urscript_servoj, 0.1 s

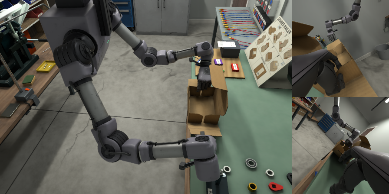R joints 23 32 83 88 -95 -84, 513 -315 898, 16 33 -93, 0 94 33, 74, tips 15 2 125, 25 92 126, 5 91 125, -11 40 66, -27 37 60. L joints 36 -3 71 52 -105 -71, 543 81 880, -14 -25 -96, 0 97 -25, 0, tips 16 -36 108, 21 -51 109, 5 -45 63, -12 -43 56, -28 -40 50. Torso joints 468. Base. Camera 367 -829 1660, -10 73 -67, 99 9 -5
servoj([0.4010, 0.5615, 1.4403, 1.5344, -1.6603, -1.4681]) # right
rq_move(59) # right
set_thumb([0.015, 0.002, 0.125]) # right
set_index([0.025, 0.092, 0.126]) # right
set_middle([0.005, 0.091, 0.125]) # right
set_ring([-0.011, 0.040, 0.066]) # right
set_little([-0.027, 0.037, 0.060]) # right
servoj([0.6209, -0.0608, 1.2354, 0.8990, -1.8407, -1.2418]) # left
rq_move(255) # left
set_thumb([0.016, -0.036, 0.108]) # left
set_index([0.021, -0.051, 0.109]) # left
set_middle([0.005, -0.045, 0.063]) # left
set_ring([-0.012, -0.043, 0.056]) # left
set_little([-0.028, -0.040, 0.050]) # left
set_torso([0.468])
set_base([0.000, 0.000, 0.0000])

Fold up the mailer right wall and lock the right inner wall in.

servoj([0.3999, 0.5480, 1.4547, 1.5288, -1.6655, -1.4570]) # right
rq_move(55) # right
set_thumb([0.015, 0.001, 0.125]) # right
set_middle([0.005, 0.092, 0.125]) # right
servoj([0.6160, -0.0589, 1.2297, 0.9019, -1.8400, -1.2480]) # left
set_thumb([0.016, -0.042, 0.106]) # left
set_index([0.020, -0.042, 0.104]) # left
set_middle([0.005, -0.044, 0.063]) # left
set_base([0.000, 0.000, -0.0001])
